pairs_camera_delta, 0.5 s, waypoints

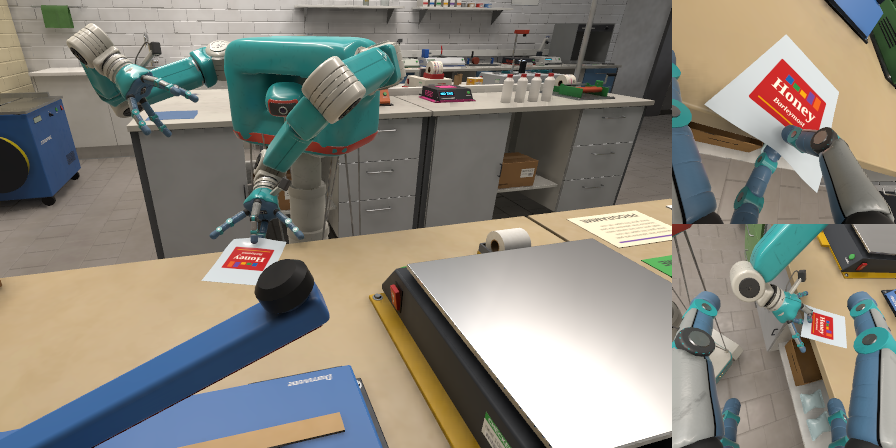R -363 -243 885, 75 65 10, -47 65 -60, 126, tips 0 -73 123, 72 0 123, 0 72 123, -72 0 123. L -172 36 859, -7 82 -57, -9 -57 -82, 1, tips 0 7 123, 96 0 108, 0 -7 124, -96 0 108. Camera 1297, 0 -90 -44

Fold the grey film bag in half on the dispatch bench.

R: position x=+1 y=-1 z=+0 rotation rx=-0.1 ry=+0.0 rz=+0.1 | L: position x=-2 y=-25 z=-29 rotation rx=+15.8 ry=+1.4 rz=+1.6 grip=-1 thumb thumb_x=+0 thumb_y=+0 thumb_z=+0 index index_x=+0 index_y=+0 index_z=+0 middle middle_x=+0 middle_y=+1 middle_z=+0 ring ring_x=+0 ring_y=+0 ring_z=+0
